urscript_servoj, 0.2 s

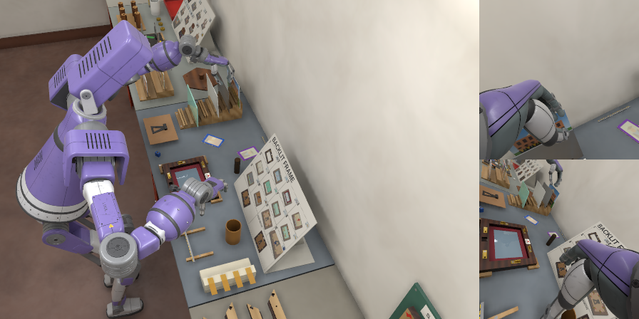R joints 8 85 11 129 89 -47 -9, 401 -253 183, 6 6 -100, 71 70 9, 96, tips 15 -12 123, 21 106 124, 4 106 125, -13 107 122. L joints 69 49 -21 91 60 -66 18, 627 301 245, 21 -29 -93, -97 3 -23, 22, tips 15 -28 124, 21 -65 125, 4 -66 125, -13 -66 121. Torso joints 443. Base. Camera 150 -1142 1388, 25 63 -73, 95 -32 4
servoj([0.1385, 1.4876, 0.1919, 2.2580, 1.5477, -0.8190, -0.1535]) # right
rq_move(0) # right
set_thumb([0.015, -0.012, 0.123]) # right
set_index([0.021, 0.106, 0.124]) # right
set_middle([0.004, 0.106, 0.125]) # right
set_ring([-0.013, 0.107, 0.122]) # right
servoj([1.2039, 0.8609, -0.3579, 1.5935, 1.0527, -1.1507, 0.3224]) # left
rq_move(197) # left
set_thumb([0.015, -0.028, 0.124]) # left
set_index([0.021, -0.065, 0.125]) # left
set_middle([0.004, -0.066, 0.125]) # left
set_ring([-0.013, -0.066, 0.121]) # left
set_torso([0.443])
set_base([0.000, 0.000, 0.0000])

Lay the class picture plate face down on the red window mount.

servoj([0.1388, 1.4885, 0.1911, 2.2570, 1.5494, -0.8182, -0.1549]) # right
servoj([1.3652, 0.8046, -0.3975, 1.3226, 1.0801, -1.1750, 0.1524]) # left
rq_move(196) # left
